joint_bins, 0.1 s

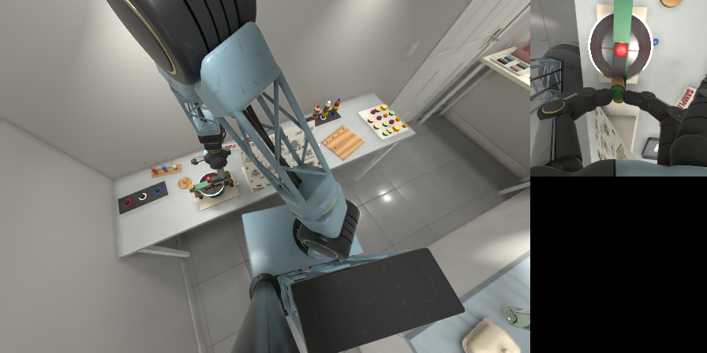R joints -50 31 -17 129 39 24 -12, 458 316 215, -2 11 -99, 98 19 0, 14, tips 0 -21 158, 30 125 157, 0 16 160, -30 121 161. Torso joints 702. Base. Camera 2 190 983, 44 -10 -89, -22 -97 0

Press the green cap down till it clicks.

128 128 128 128 128 128 128 0 128 126 128 128 128 128 128 130 127 128 128 128 128 128 128 128
